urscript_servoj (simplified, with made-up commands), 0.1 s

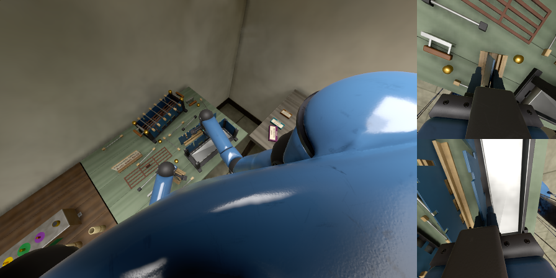R joints -3 7 88 1 -94 77, 477 -193 96, 0 1 -100, -96 -28 0, 7. L joints -31 -16 108 -11 -87 67, 338 111 86, 17 12 -98, 59 -81 0, 24. Torso joints 826. Base. Camera 86 -26 930, 39 -18 -90, -42 -91 0
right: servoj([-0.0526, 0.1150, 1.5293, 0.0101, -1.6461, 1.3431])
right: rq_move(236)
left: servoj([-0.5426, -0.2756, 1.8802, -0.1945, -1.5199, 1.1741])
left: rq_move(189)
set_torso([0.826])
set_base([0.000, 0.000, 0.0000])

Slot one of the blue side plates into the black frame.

right: servoj([-0.0525, 0.1168, 1.4791, 0.0100, -1.5955, 1.3433])
right: rq_move(255)
left: servoj([-0.5420, -0.2721, 1.8220, -0.1947, -1.4634, 1.1838])
set_base([0.000, 0.000, -0.0002])
